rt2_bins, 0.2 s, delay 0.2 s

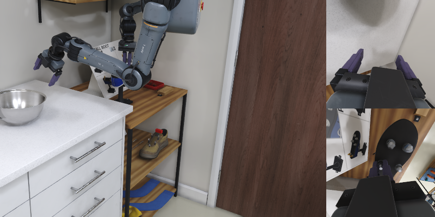R 304 -405 207, 0 0 -100, -100 -7 0, 15. L 574 61 243, 52 -22 -83, 78 -27 56, 94. Base. Camera -171 1634 787, 11 -92 -37, -99 -15 7

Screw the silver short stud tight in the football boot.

0 128 128 128 128 128 44 254 128 128 128 128 128 128 0 128 128 128
